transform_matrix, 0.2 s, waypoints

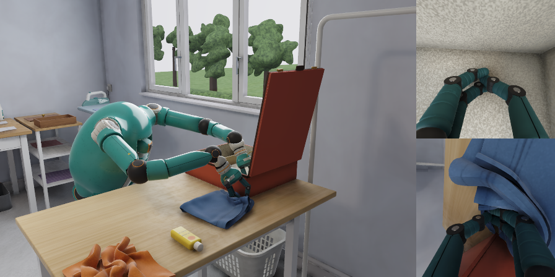R 723 -229 28, 59 10 -80, -80 -5 -60, 0, tips 0 2 142, 12 13 146, -12 16 149. L 723 -41 20, 47 -30 -83, -54 -84 -1, 0, tips 0 -2 141, 12 -3 144, -12 10 136. Base. Camera 951 -1545 624, -28 93 -25, 96 28 -1
right matrix: 0.100 -0.800 0.592 0.723 -0.994 -0.053 0.096 -0.229 -0.046 -0.598 -0.800 0.028; gripper: 0.000; thumb: 0.000 0.002 0.142; index: 0.012 0.013 0.146; middle: -0.012 0.016 0.149
left matrix: 0.694 -0.543 0.473 0.723 -0.453 -0.839 -0.300 -0.041 0.560 -0.007 -0.829 0.020; gripper: 0.000; thumb: 0.000 -0.002 0.141; index: 0.012 -0.003 0.144; middle: -0.012 0.010 0.136
base: 0.000 0.000 0.000

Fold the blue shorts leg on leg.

right matrix: 0.066 -0.803 0.593 0.729 -0.998 -0.041 0.055 -0.251 -0.019 -0.595 -0.803 0.027; thumb: 0.000 0.021 0.129; index: 0.012 -0.004 0.138; middle: -0.012 -0.014 0.135
left matrix: 0.706 -0.542 0.456 0.720 -0.467 -0.840 -0.276 -0.039 0.533 -0.018 -0.846 -0.008; gripper: 0.001; thumb: 0.000 -0.020 0.129; index: 0.012 0.012 0.136; middle: -0.012 0.015 0.137
